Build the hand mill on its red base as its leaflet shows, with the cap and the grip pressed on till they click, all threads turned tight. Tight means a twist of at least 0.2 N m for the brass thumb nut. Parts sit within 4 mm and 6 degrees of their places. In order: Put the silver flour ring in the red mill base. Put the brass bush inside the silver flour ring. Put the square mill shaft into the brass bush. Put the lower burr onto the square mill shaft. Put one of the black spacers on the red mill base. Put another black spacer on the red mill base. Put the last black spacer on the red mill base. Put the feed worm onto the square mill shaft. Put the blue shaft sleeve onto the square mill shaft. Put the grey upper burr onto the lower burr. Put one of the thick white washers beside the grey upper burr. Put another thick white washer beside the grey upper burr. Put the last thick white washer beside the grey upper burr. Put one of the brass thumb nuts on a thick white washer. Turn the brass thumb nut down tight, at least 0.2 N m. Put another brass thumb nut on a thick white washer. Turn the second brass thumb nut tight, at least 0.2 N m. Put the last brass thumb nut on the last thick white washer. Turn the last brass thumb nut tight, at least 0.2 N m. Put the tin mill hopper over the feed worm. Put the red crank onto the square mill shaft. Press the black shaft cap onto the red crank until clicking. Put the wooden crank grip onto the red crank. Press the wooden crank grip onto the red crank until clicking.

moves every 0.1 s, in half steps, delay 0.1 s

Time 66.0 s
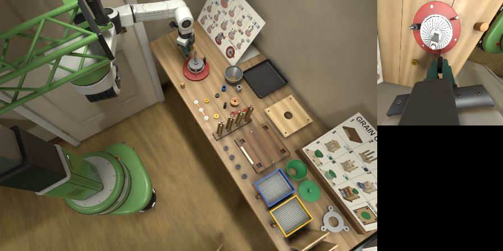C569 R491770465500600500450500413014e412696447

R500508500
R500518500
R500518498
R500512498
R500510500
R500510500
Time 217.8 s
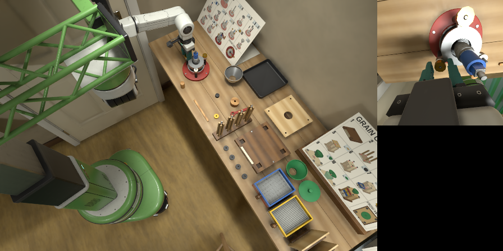C569 R491780465500600500571500430035e414706438

R500500498500390500500e498522490
R500498500500390500500
R500498500500388500500
R500502498500388500500e498526488
R500500498502388500500
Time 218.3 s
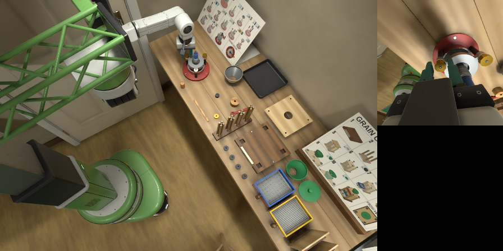C569 R491780464500600500597500525035e414713434

R500498500502388500500e502524488
R500500500500390500500
R500500500500390500500e504528486
R500500500500388500500
R500498500500396500479
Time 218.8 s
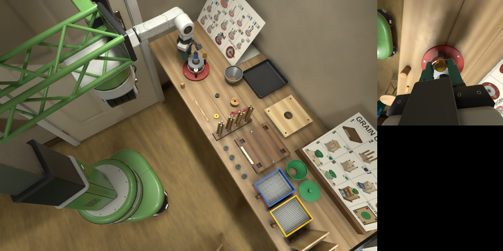C569 R491780465500600500519500598035e415721431

R500498498500432500500e504516492
R500500498502472500500
R500500500
hold
hold
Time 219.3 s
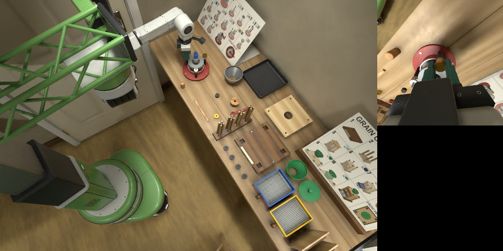C569 R491780465500600501498499600026e415723430

hold
hold
R500500498498546500500
R500500498498592500500
R500498500500610500500e494466518
R500498498500612500500
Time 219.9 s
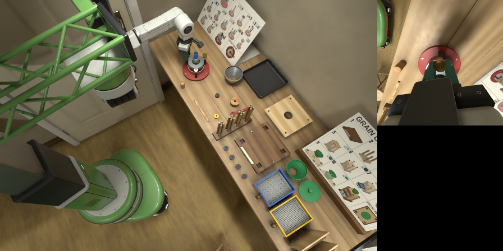C569 R491780465500600500558500582024e415719432

R500498498500612500500e496466516
R500498498500612502500
R500498498500612502500
R500498498500614500500e500472514
R500498498500614500500
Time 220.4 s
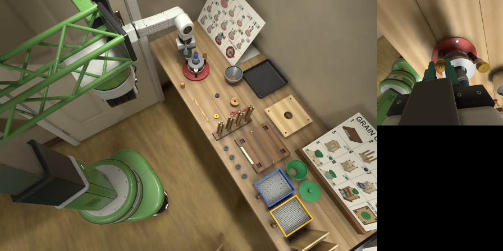C569 R491780465500600500600500502024e414711435

R500498498500612502500e502470514
R500498498500612502500
R500498498500612502500
R498498498500612502500e502474510
R498498498500612502500
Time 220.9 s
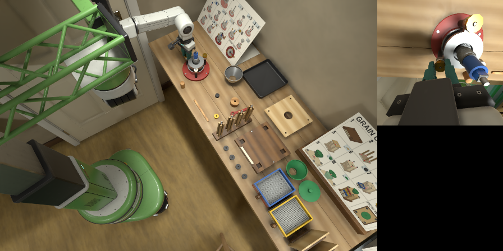C569 R491780465500600500553500415024e414705438

R498498498500612502500
R500498498500612500500e502476508
R498498498500612500500
R498498498500612502500
R498498500500614502500e504482506
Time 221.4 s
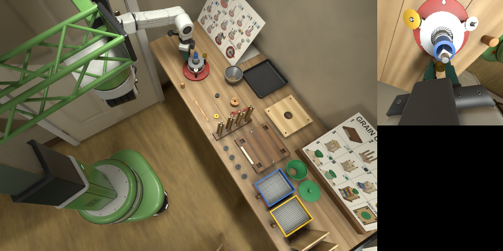C569 R491780465500600500454500411024e415700440

R500498500500614500500
R500498500500612500500e504480506
R500498500500612500500
R500498500500612500500
R500498500500612500500e502488504
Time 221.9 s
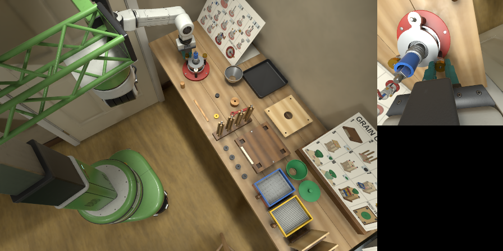C569 R491780464500600500400500495024e416696441

R500498500500612500500
R500498500500612500511e502484504
R500498500500612500500
R500498500500596500500e506476506
R498498500500522500500
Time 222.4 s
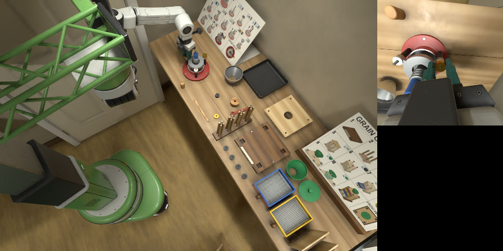C569 R491780465500600500441500581035e417691442

R500498500500444500500e502494502
R500500498500406500500
R500500500500396500500
R498500500500394500500e498508498
R500498500500396500500
